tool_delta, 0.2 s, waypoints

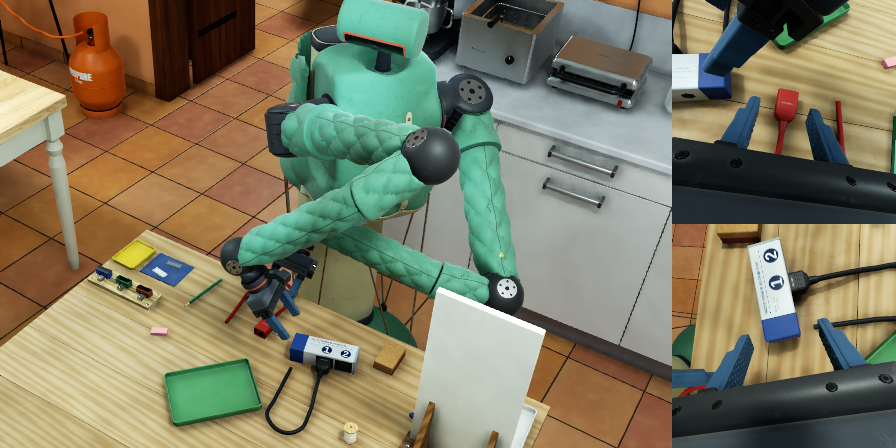R -25 1409 1410, 56 81 -16, -25 -1 -97, 73. L -59 1425 1512, -36 70 -62, -86 0 50, 53. Camera 1516, 4 62 79, 100 -6 0

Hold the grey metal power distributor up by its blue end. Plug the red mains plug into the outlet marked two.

R500493511502500499500 L494511510500499500500
